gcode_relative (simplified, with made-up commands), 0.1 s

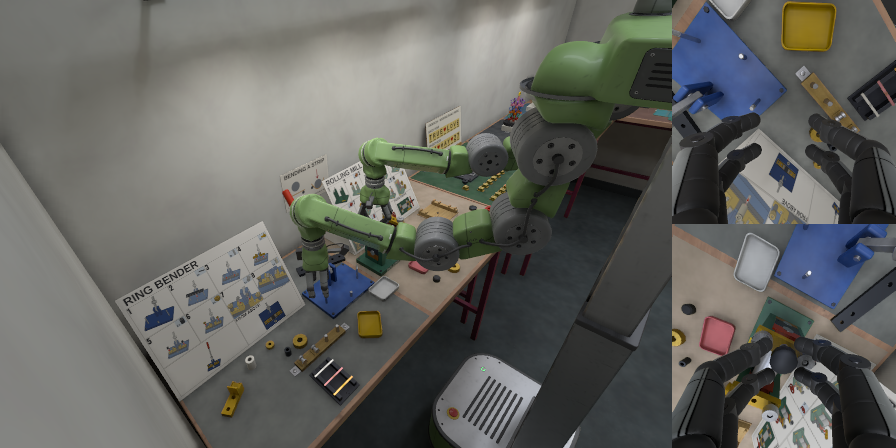R 530 137 180, 0 0 -100, 88 48 0, 22, tips 19 -19 147, 18 19 147, -18 18 147, -18 -18 147. L 488 433 148, 0 -1 -100, -72 70 -1, 49, tips 19 33 147, 18 -32 146, -18 -32 146, -18 32 146. Base. Camera -63 849 841, 61 -55 -58, -71 -71 -7

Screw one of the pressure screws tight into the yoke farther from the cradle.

T1 G91 G1 X0.4 Y-0.2 Z0.0 A0.0 B0.0 C0.0 S21.9
T2 G91 G1 X0.0 Y0.0 Z0.0 A0.0 B0.0 C0.0 S49.4
